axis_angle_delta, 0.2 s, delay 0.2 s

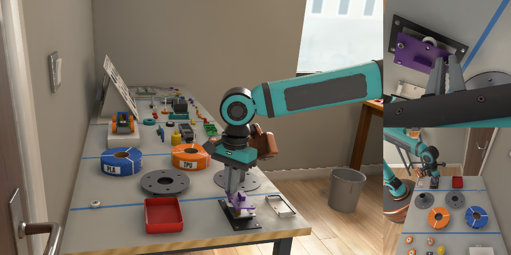R 619 -151 61, 0 0 -100, 69 -73 0, 7. Base. Camera 818 615 494, -11 -94 -32, -99 10 4

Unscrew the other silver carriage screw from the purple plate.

position: 0.0 0.0 0.0; rotation: 0.00 0.00 1.00 61.1; gripper: 0.0
base: 0.0 0.0 0.0
